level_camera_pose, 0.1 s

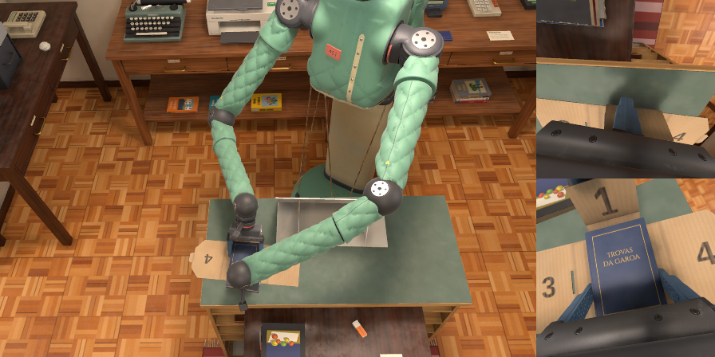R -135 1574 770, -5 86 -50, -99 0 11, 105. L -130 1561 635, 0 98 20, -98 -4 18, 0. Base. Camera 2451, -3 82 58, 100 3 0
R466893443495586450401500511105 L467890409500598520402496518000 B500500500

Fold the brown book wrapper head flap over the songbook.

R466895443495586450401500511101 L468889410495599515405491531001
